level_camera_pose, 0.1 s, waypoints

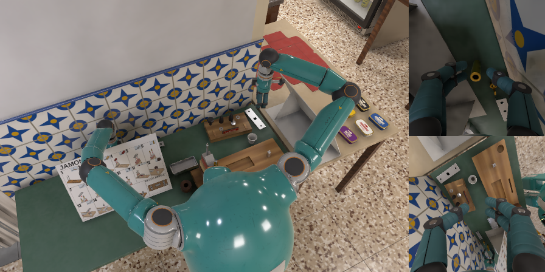R 225 989 872, -1 100 0, 3 0 -100, 28, tips 0 -23 145, 12 22 146, -12 22 146. L -435 1288 772, -1 100 -5, 6 5 100, 34, tips 0 26 146, 12 -25 146, -12 -25 146. Base. Camera 1336, -1 82 57, 100 1 0
R556747468499600500503500400028t500500500i500500500m500500500 L391822443499600495506505600034t500500500i500500500m500500500 B500500500

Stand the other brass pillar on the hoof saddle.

L391822443500600496506504600034t500498500i500502500m500502500
